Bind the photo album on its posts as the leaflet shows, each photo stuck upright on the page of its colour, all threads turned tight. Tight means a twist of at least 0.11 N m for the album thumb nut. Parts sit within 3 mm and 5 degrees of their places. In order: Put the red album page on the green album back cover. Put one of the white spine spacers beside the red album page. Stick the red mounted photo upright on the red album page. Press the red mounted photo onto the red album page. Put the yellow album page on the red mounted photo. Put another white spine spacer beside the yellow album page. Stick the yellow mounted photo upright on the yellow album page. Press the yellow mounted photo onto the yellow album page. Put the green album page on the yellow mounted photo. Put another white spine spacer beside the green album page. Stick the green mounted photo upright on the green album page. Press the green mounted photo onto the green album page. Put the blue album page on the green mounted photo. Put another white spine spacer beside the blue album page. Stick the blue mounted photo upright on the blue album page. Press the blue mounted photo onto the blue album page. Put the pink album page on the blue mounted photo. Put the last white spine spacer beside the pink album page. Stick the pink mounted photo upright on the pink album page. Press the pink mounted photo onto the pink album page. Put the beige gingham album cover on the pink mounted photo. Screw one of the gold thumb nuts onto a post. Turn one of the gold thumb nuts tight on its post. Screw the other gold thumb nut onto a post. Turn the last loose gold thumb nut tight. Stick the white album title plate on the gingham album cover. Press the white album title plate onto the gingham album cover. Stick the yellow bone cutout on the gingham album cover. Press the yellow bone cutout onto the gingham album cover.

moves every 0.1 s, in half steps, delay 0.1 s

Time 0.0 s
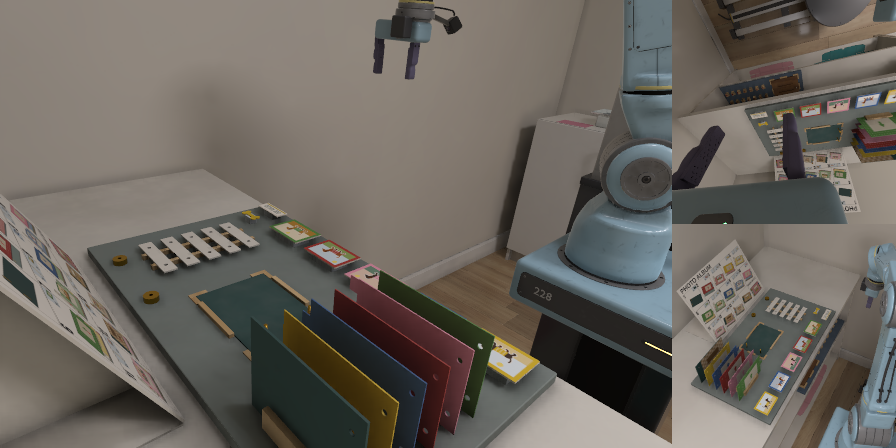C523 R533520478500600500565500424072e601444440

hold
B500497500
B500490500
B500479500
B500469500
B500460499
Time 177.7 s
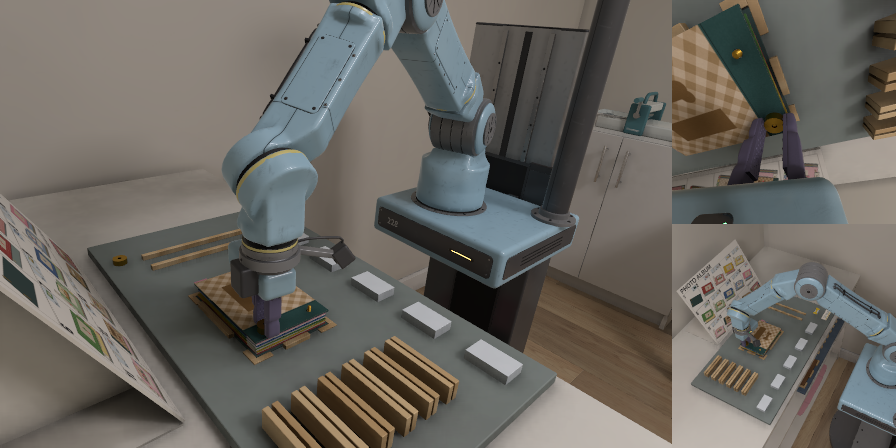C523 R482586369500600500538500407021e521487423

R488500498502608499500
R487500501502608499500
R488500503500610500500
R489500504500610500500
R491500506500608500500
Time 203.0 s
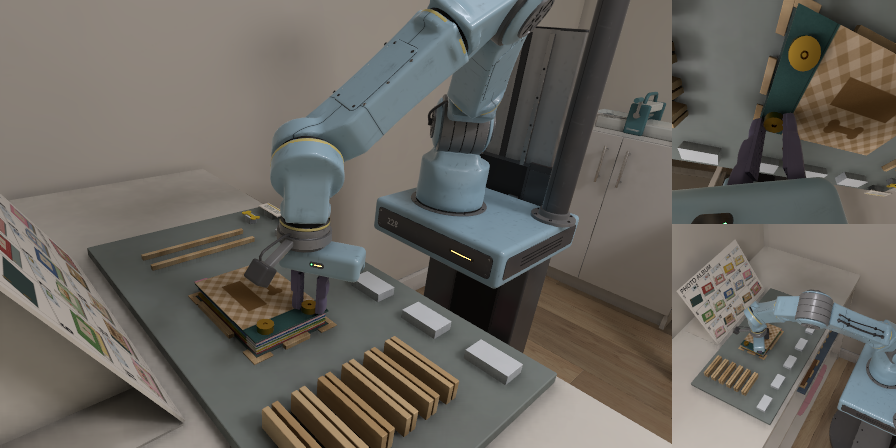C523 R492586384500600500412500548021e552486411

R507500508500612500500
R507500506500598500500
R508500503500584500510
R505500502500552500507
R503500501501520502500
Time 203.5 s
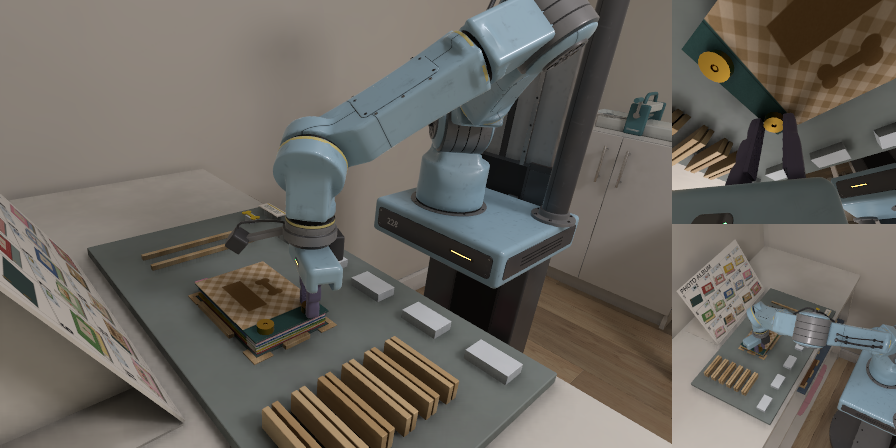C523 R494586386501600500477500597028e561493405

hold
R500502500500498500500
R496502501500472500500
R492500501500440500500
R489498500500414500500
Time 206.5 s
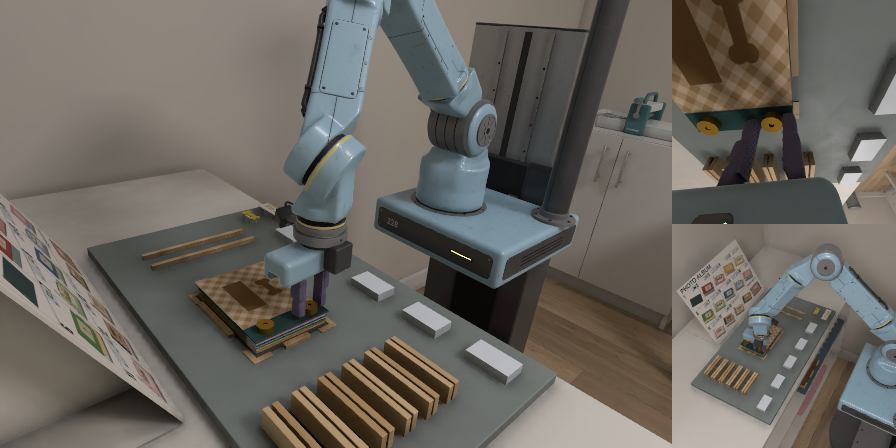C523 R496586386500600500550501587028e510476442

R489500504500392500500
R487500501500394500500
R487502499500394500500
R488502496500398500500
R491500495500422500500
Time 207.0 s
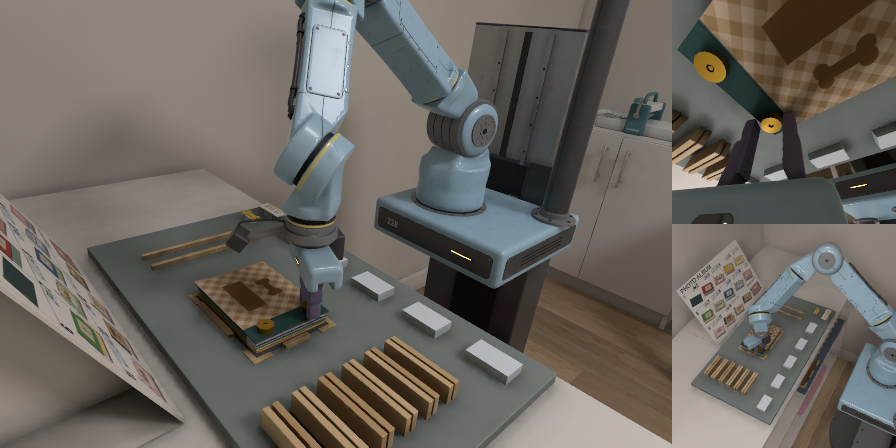C523 R493586386500600499452501588028e501481448

R497500497502464499500
Re491506506
hold
hold
hold
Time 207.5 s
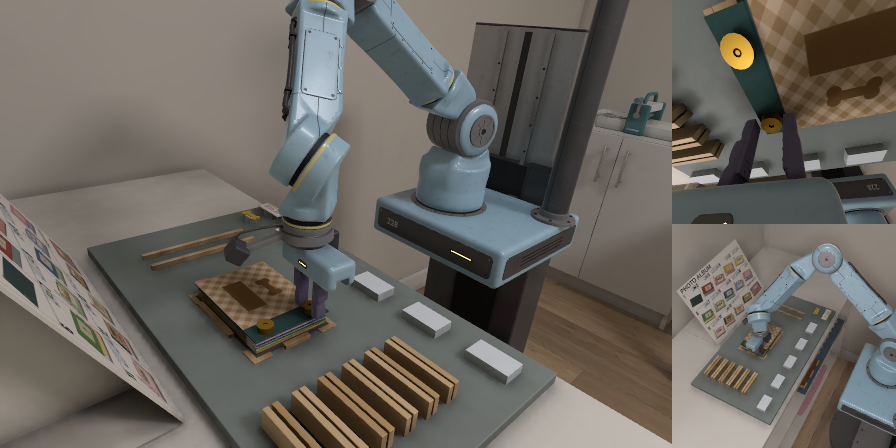C523 R492586385500600500439500579028e499483449

R499500496500466500500
R497500493500438500500
R498500494499456498500
hold
hold
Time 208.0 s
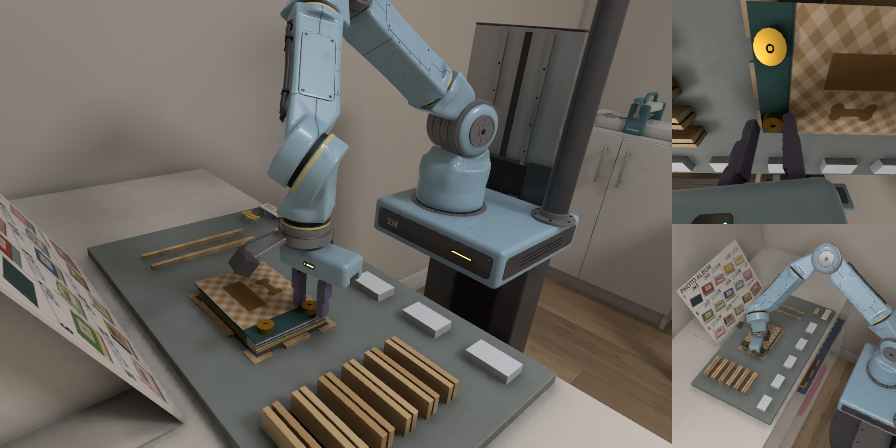C523 R492586384501600500418501557028e496485450

hold
hold
R502500499500500500489
hold
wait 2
R500500500500500500492
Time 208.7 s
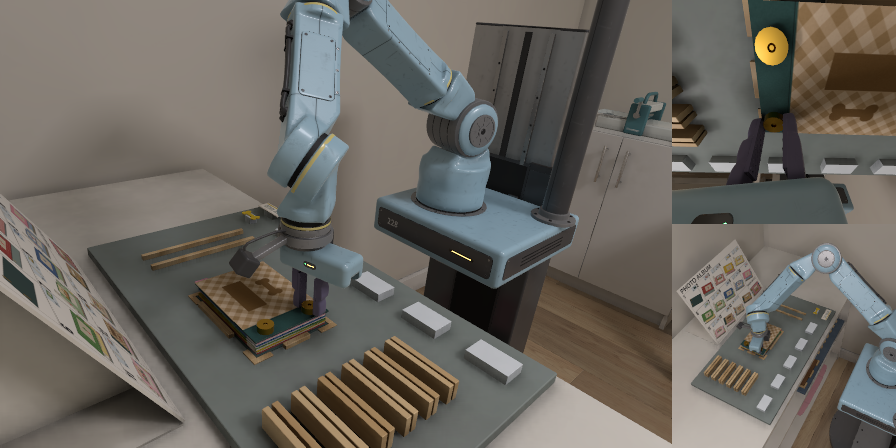C523 R492586384501600500418501557021e497485450

hold
R500500500500506500500
R503500501500534500500
R504500505500564500500
R506500504500586500500
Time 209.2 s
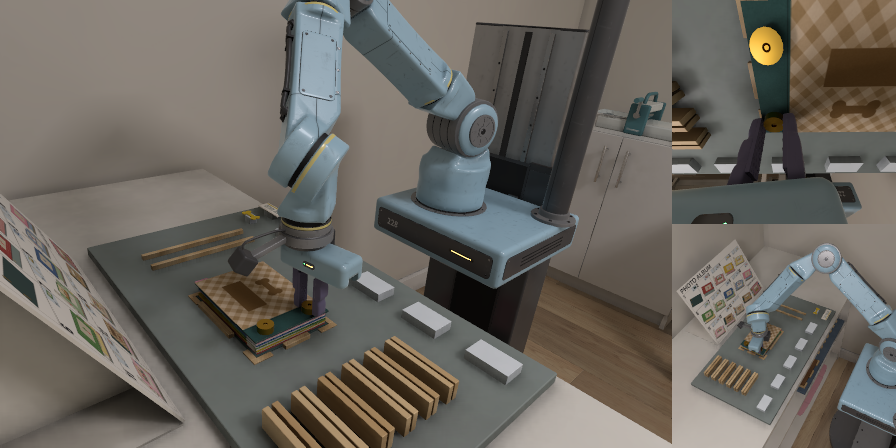C523 R493586385501600500430501571021e498483449

R508500503500598500500
R510500503501602502500
R509500501501606502500
R510500498500606500500
R509500496500606500500
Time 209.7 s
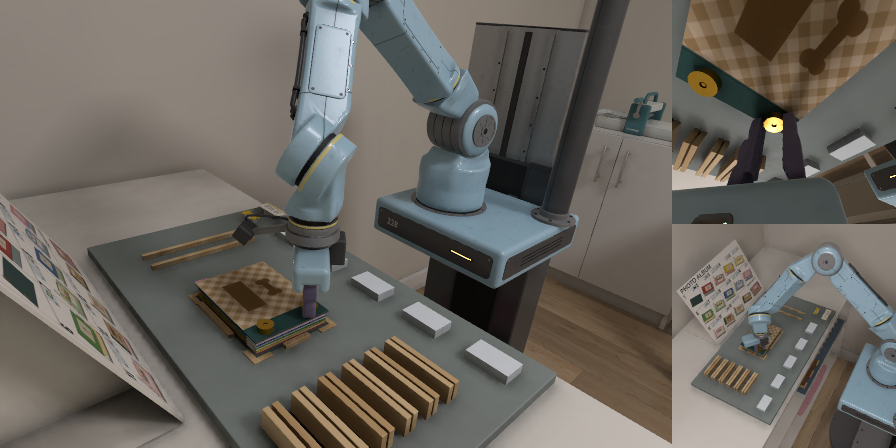C523 R495586385500600499518501598021e507478444

R509500494500608500500
R508500493500610500500
R505500491500612500500
R504500490500614500500
R503500490500612500500
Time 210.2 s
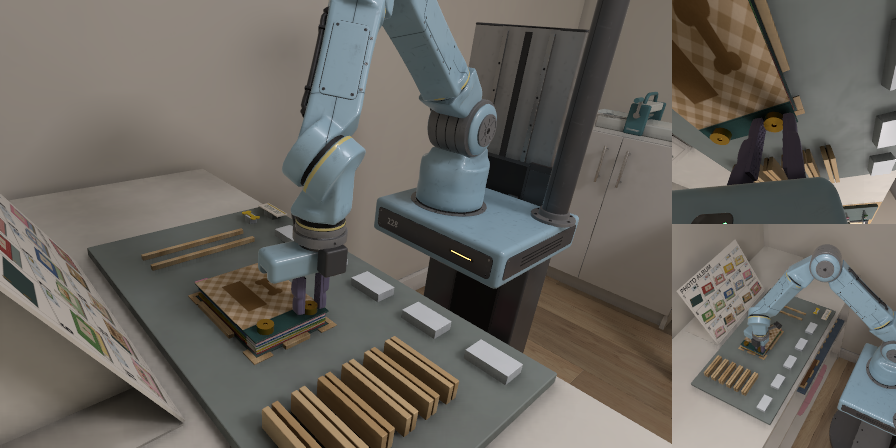C523 R497586384500600499594500534021e517475437

R500500489502612499500
R498500490502612499500
R496500491500614500500
R494500491500612500500
R493500494500612500500
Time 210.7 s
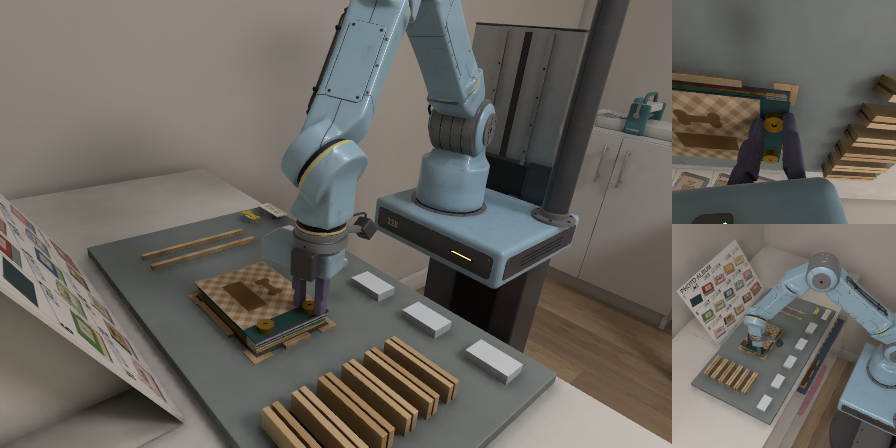C523 R497586381500600500575500433021e526476430

R491500495500614500500
R490500497502612499500
R489500500502612499500
R490500502500612500500
R491500504500612500500
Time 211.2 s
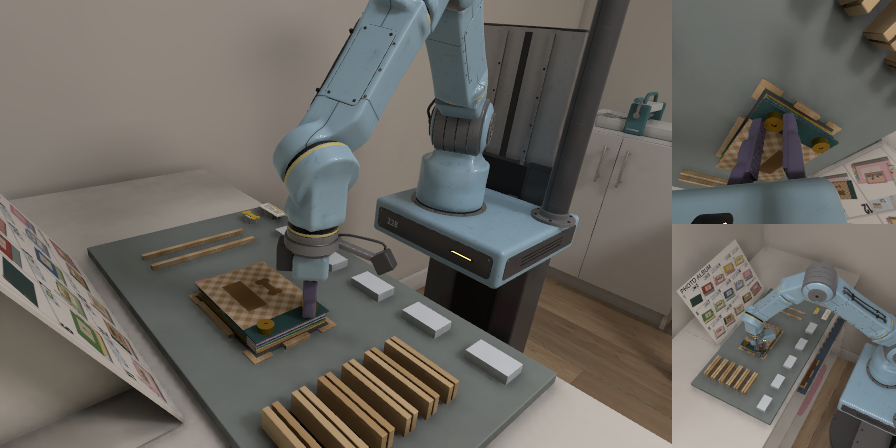C523 R494586380500600500476500403021e535478423

R491500506500612500500
R492500507500612500500
R495500509500612500500
R497502510500612500500
R498502512500612500500
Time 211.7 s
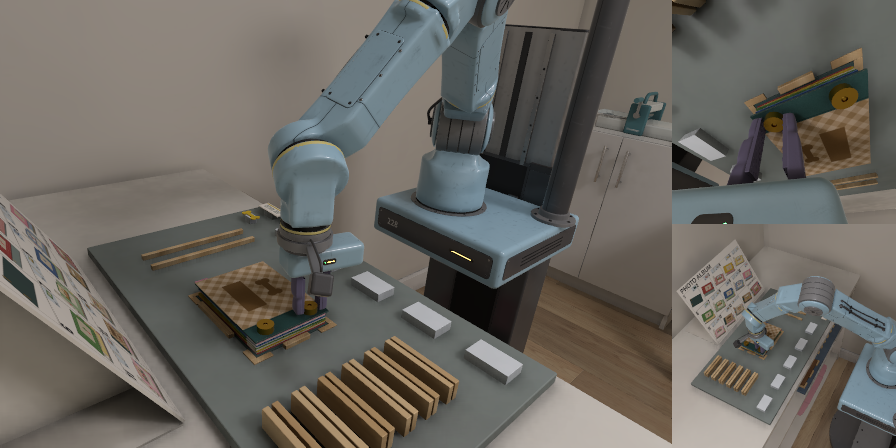C523 R492586382500600500403500475021e544482416

R500500511500612500500
R502500510502612499500
R506502509502612499500
R507502508501612502500
R507500506501602502500
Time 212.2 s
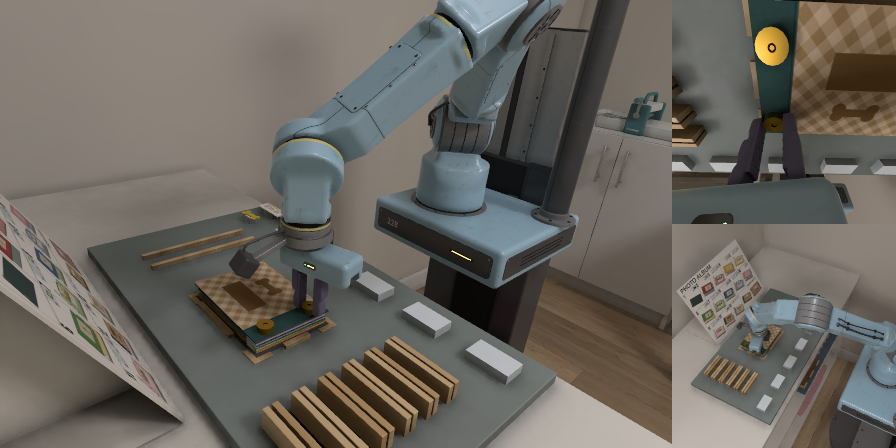C523 R493586385501600500432500573021e556489409

R508500503500590500510
R505500502500560500507
R503502501501524502500
R500500500501504502500
R500500500
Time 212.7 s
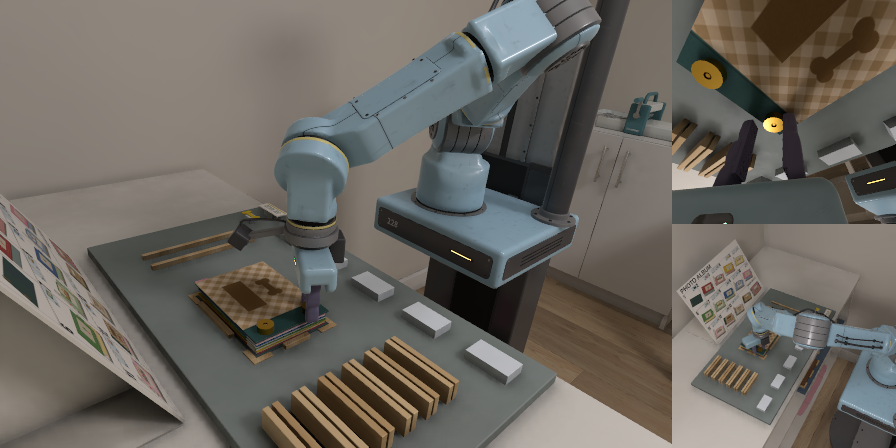C523 R494586386500600500482500598031e561493405

R498500501500478500500
R494500502500446500500
R489500500500420500500
R490500496500400500500
R491500493500392500500
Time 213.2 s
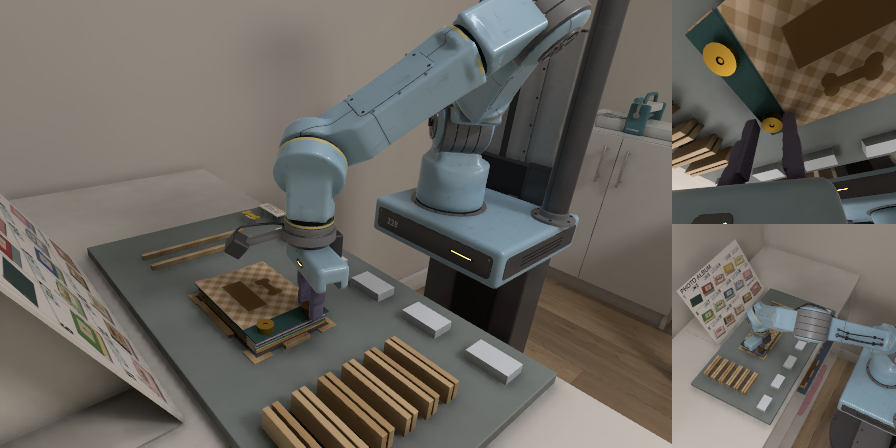C523 R493586386500600500440500580028e555488409

R492500490500390500500
R495500487500388500500
R499498487502390499500
R501498487502390499500
R503500486500390500500
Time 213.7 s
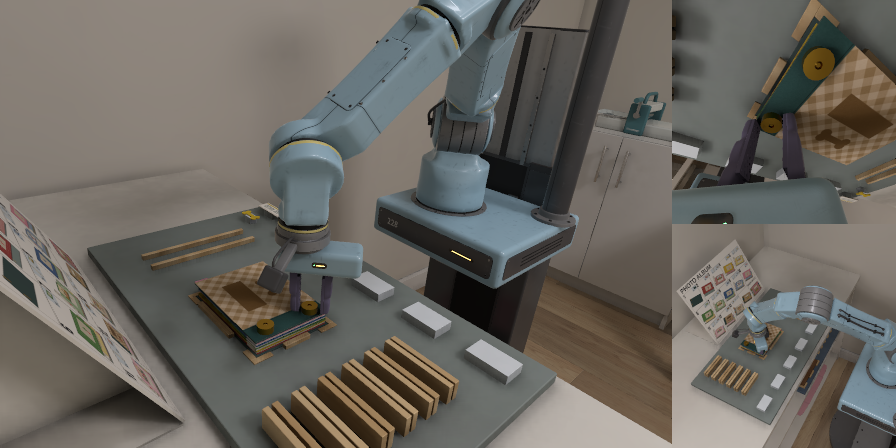C523 R491586383500600501401500487028e544482416

R506500489499390498500
R509500490500390500500
R510500492500390500500
R511500496500390500500
R512500497500390500500
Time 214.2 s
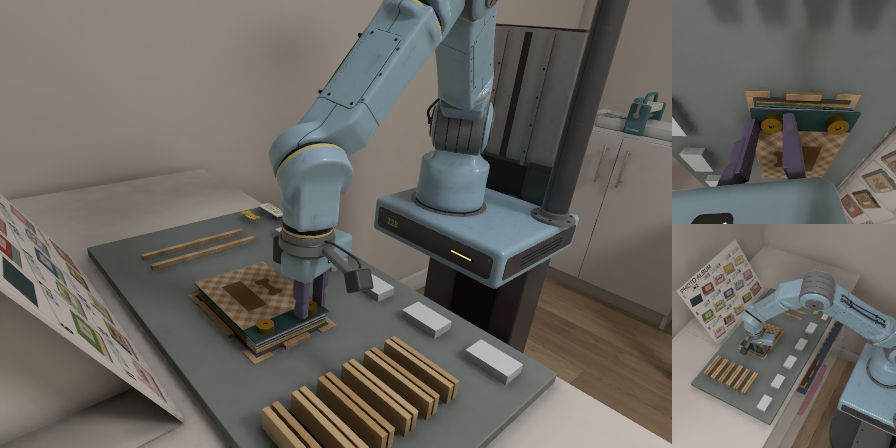C523 R493586380500600500463500407028e535478422

R513500499502392499500
R513500501500388500500
R511500506500390500500
R510500509500390500500
R508500510500390500500
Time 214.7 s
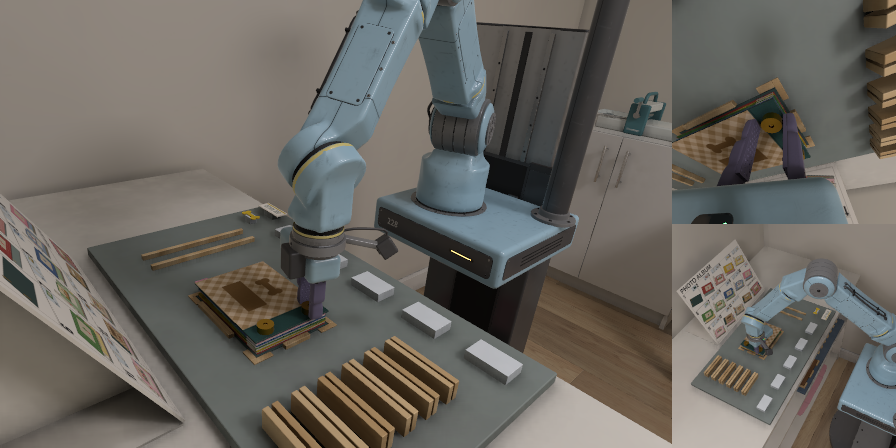C523 R497586380500600500563500422028e526476429

R506500510500390500500
R504500511500392500500
R503500512500392500500
R499500513500390500500
R496500512500390500500
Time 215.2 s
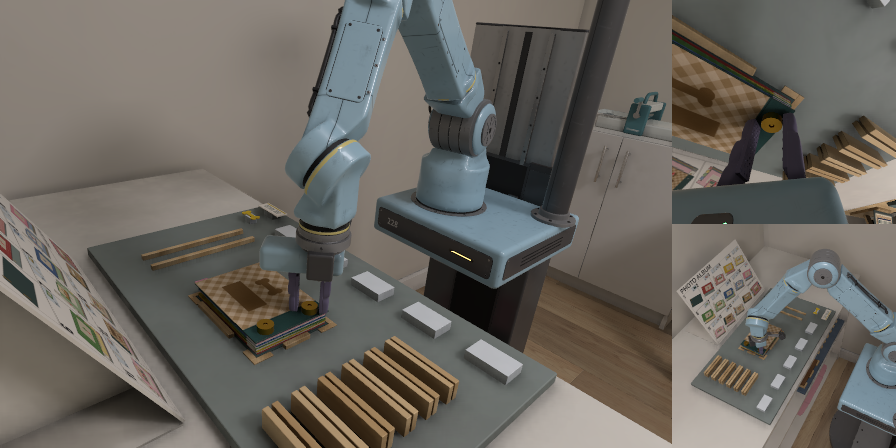C523 R498586383500600500599500516028e517475437

R494500511500390500500
R491500510500390500500
R490500508500390500500
R489500504500400500500
R489500500500412500500
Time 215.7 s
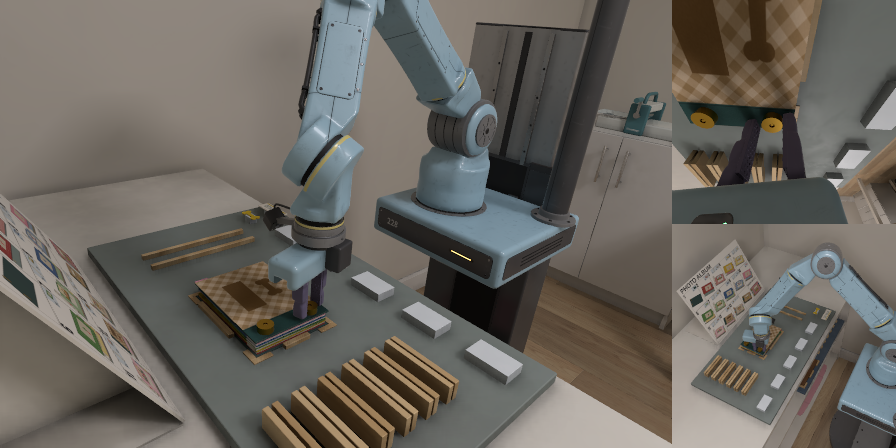C523 R496586386500600500536500593028e507478444

R493500499500440500500
R497502499499476498500
R500500500
R500500500500500500500
hold
